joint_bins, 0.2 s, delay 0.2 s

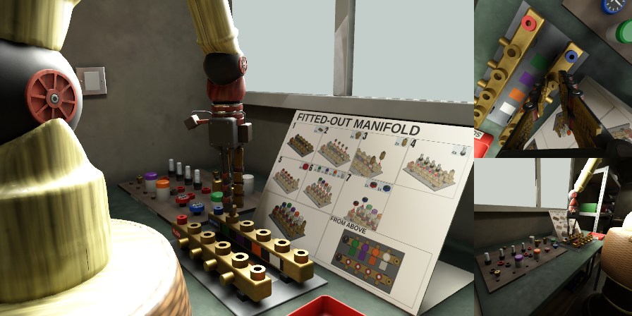R joints -41 13 20 120 -1 27 80, 359 285 946, 0 -1 -100, 63 78 0, 20. Torso joints 263. Base. Camera 104 -442 1215, 34 91 -22, 93 -36 -3

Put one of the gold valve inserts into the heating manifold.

128 129 129 128 128 126 128 29 128 128 128 128
